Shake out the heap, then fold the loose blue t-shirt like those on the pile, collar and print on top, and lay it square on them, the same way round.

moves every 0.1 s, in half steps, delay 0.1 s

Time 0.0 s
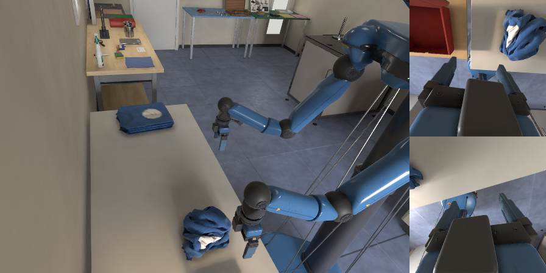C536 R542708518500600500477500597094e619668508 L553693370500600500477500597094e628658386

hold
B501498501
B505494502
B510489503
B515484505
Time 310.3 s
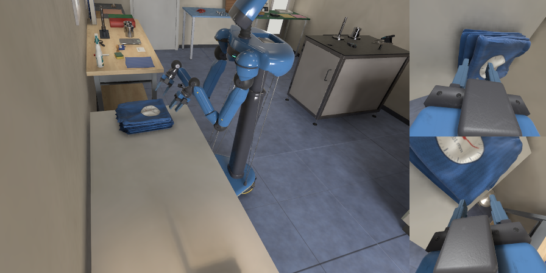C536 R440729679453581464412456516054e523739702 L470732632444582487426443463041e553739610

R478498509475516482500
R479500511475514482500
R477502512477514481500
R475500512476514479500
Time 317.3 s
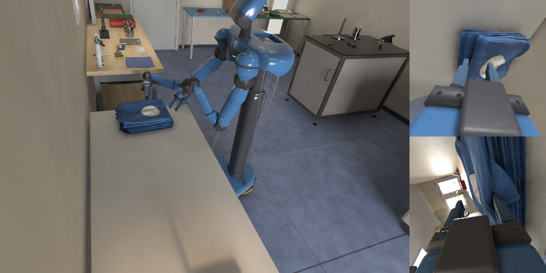C536 R420735665514531406496595531068e491722710 L470732632444582487426443463041e553739610

hold
hold
R503498497
R505498491
R504500490498500501500
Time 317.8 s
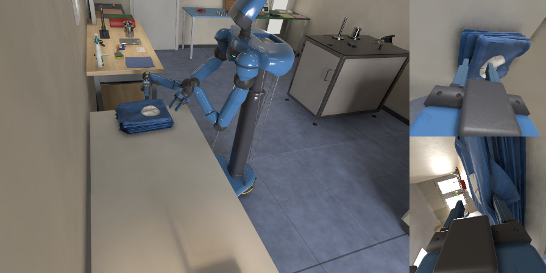C536 R420735665514531406496595531068e491722710 L470732632444582487426443463041e553739610

R505500491
R507500491
R506500489
R506500489500498500500
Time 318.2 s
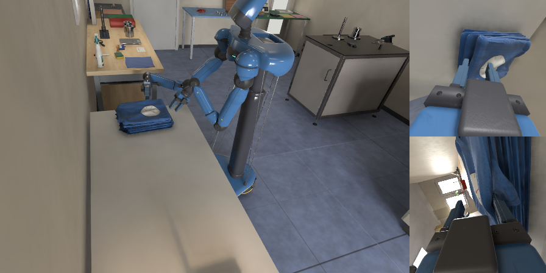C536 R421735663514530406495595530068e492724709 L470732632444582487426443463041e553739610

R507500491
R505500491
R504500490498500501500
R504500490
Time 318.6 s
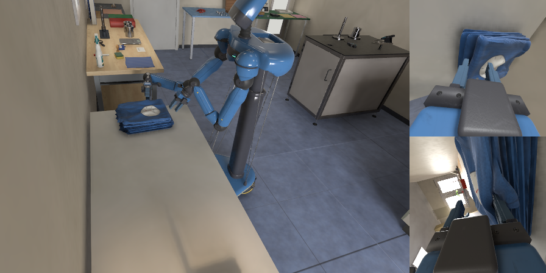C536 R422736661515531406495595530068e493724708 L470732632444582487426443463041e553739610

R505500491
hold
hold
hold
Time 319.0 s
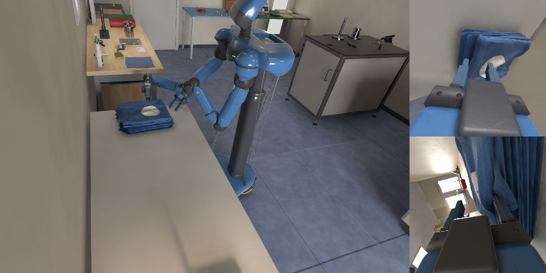C536 R423736659515530406495595529068e494725708 L470732632444582487426443463041e553739610

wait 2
R502500495499498498500
R505500491
R504500490
R505500491497500499500
R502500495
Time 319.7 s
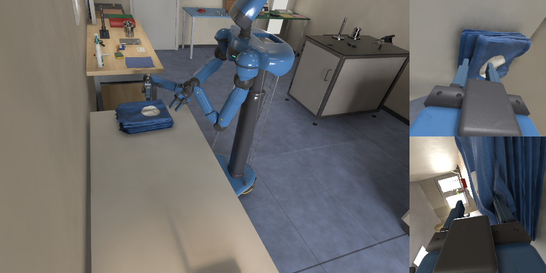C536 R424736658516530406495596529068e494725707 L470732632444582487426443463041e553739610

R501500497
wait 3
R500500500500500500496
R500502500
R500506500
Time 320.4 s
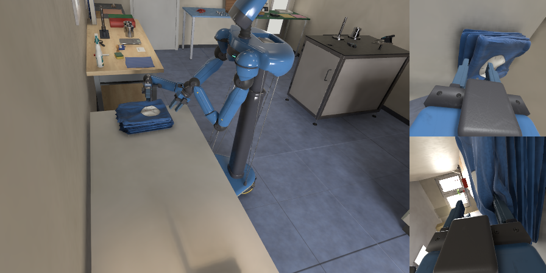C536 R424736657516529405496596528068e494725707 L470732632444582487426443463041e553739610

R501510502500500500496
R499512503500500500496
R499514503500500500496
R500514504500500500496
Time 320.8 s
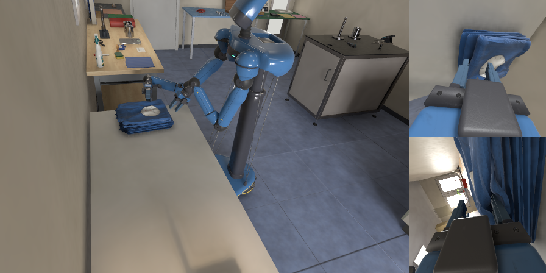C536 R424737658516528405495596528058e494725707 L470732632444582487426443463041e553739610

R499514503502500499496
R499512503502500499496
R501510502502500499496
R500508500502500499496
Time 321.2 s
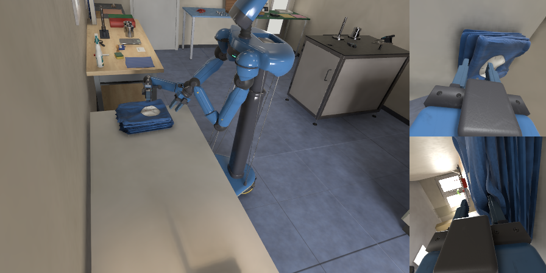C536 R424739658516528405495596528047e494725707 L470732632444582487426443463041e553739610

R500506500502500499496
R500504500500500500496
R500502500500500500496
R500500500502500499496
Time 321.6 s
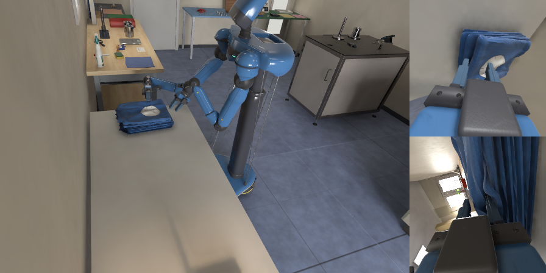C536 R424740658516528405495596528037e494725707 L470732632444582487426443463041e553739610

R500500500502500499496
R502500499500500500496
R502500499500500500496
R500500500500500500496
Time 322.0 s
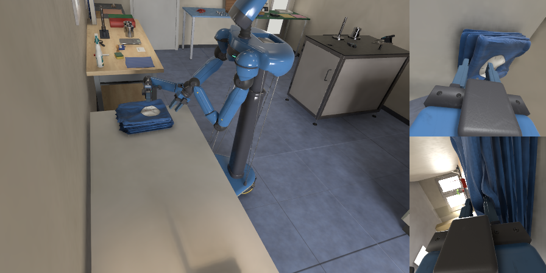C536 R424740658516529406496596529029e494725707 L470732632444582487426443463041e553739610

R500498500500500500496
R500498500500500500496
R500500500500500500496
R500500500500500500496
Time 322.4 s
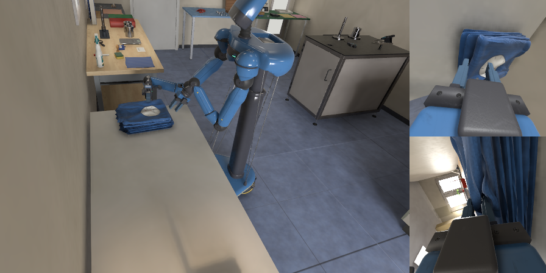C536 R424740658516529406496596529021e494725707 L470732632444582487426443463041e553739610

R500498500500500500496
R500498500500500500496
R500500500500500500496
R502500499500500500497
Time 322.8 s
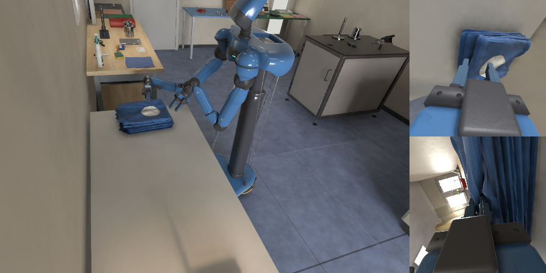C536 R424740658516529406496596529013e494725707 L470732632444582487426443463041e553739610

R502500499500500500497
hold
R500500500500500500497
hold
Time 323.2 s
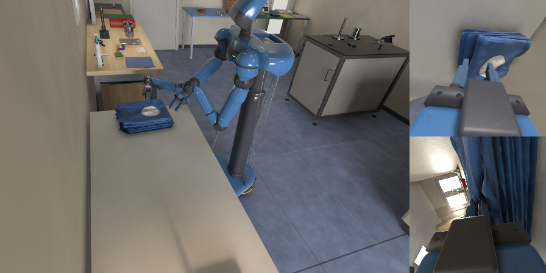C536 R424740658516529406496596529009e494725707 L470732632444582487426443463041e553739610

R500498500
R500496500
hold
hold
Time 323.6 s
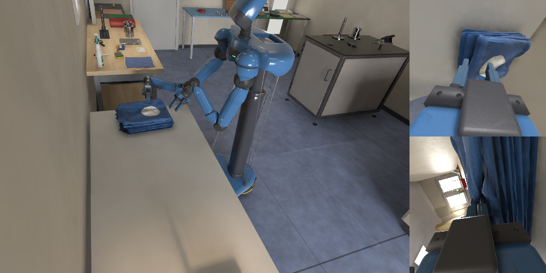C536 R424740658516529406496596529006e494725707 L470732632444582487426443463041e553739610

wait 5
R499498503
R497498508
R495498513
R493498516
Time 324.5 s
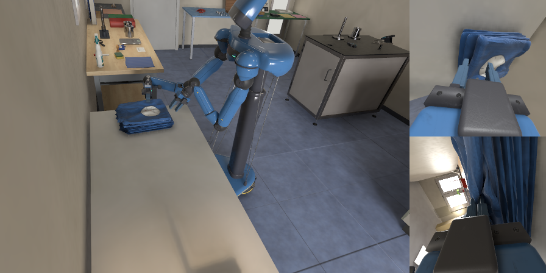C536 R423739659516529406496596529006e494725708 L470732632444582487426443463041e553739610

R492498516
R492498518
R492498518
R492500518
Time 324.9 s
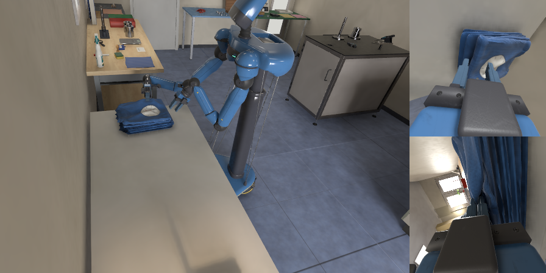C536 R422739663516529406496596528006e492723709 L470732632444582487426443463041e553739610

R492500518
R493502516
R493502514
R495502513
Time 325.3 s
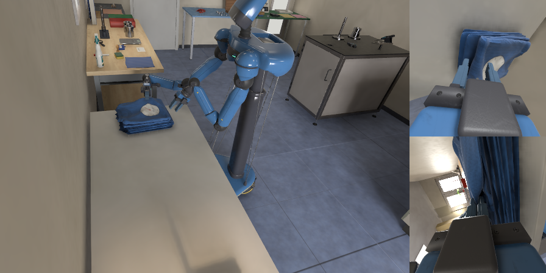C536 R420739667516529406496596528006e490722711 L470732632444582487426443463041e553739610

R496500510
R497500508
hold
R500500500
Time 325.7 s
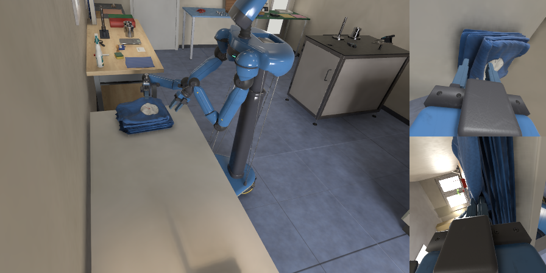C536 R419740669516529406496596528006e488720712 L470732632444582487426443463041e553739610

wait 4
R502500499
R503502497
R503502492
R503504492
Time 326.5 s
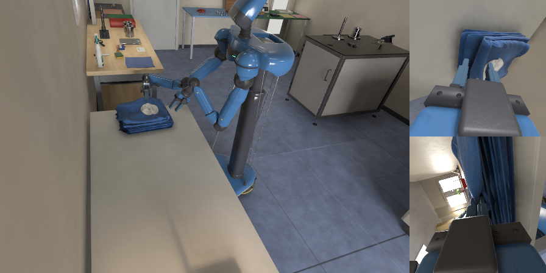C536 R419740669516529406496596529006e489721712 L470732632444582487426443463041e553739610

R504504494
R502504495
hold
hold
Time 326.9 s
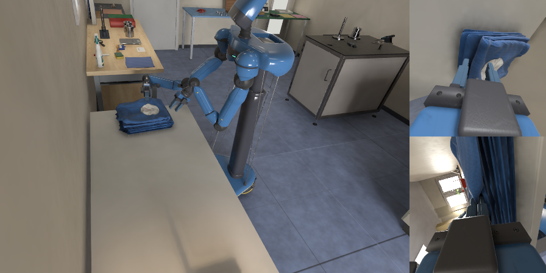C536 R420741667516529406496596529006e489721711 L470732632444582487426443463041e553739610

R502500499
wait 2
R500498500500500500524
R500496500
R501492497
R501490497
